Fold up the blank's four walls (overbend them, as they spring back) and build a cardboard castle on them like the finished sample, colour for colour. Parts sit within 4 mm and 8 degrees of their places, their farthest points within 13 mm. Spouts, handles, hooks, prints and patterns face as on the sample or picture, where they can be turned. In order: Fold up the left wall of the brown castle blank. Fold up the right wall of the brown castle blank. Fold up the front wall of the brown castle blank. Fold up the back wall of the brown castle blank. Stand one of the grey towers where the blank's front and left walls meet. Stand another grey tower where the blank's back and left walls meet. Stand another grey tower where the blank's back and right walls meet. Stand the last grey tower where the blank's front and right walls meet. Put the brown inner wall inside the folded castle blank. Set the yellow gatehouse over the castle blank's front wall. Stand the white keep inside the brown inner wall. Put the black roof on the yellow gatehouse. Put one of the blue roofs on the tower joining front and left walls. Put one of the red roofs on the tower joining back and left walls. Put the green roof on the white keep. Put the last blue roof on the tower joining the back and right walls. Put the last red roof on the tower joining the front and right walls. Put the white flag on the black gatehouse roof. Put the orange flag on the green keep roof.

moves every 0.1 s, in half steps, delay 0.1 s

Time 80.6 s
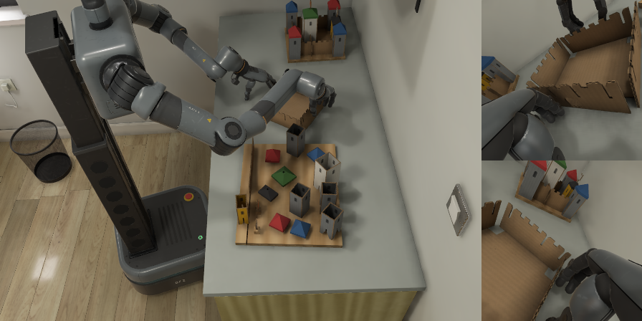C551 R547797544499600499553501585045t517516623i526577625m506578624r485579621e470739465 L492807581500600500403500478088t516505624i528401625m506401625r483401621e398748633

R513492491i500500499 L482450510
R507498495 L491466504
hold
L500498500
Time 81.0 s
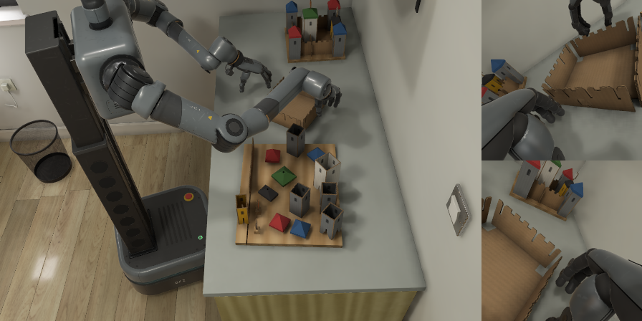C551 R550795542499600499553501585045t517516623i526577624m506578624r485579621e471737465 L488798583500600500403500478088t516505624i528401625m506401625r483401621e395744637

hold
hold
hold
hold
hold
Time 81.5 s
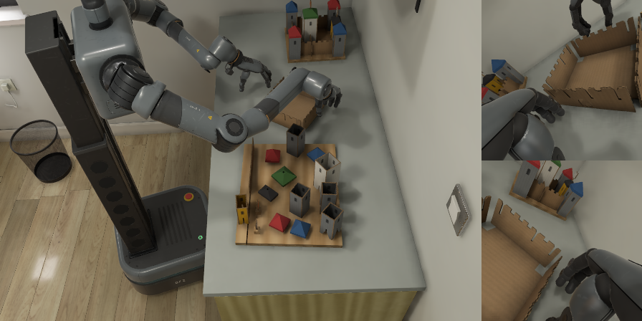C551 R550796542499600499553501585045t517516623i526578624m506578624r485579621e471737465 L488798583500600500403500478088t516505624i528401625m506401625r483401621e395744637

R498500501
hold
L500500500
hold
Rt500499500i500502500
Rt499493501i501509502m500505501r501494498
Rt499483501i501515502m500514502r502478488
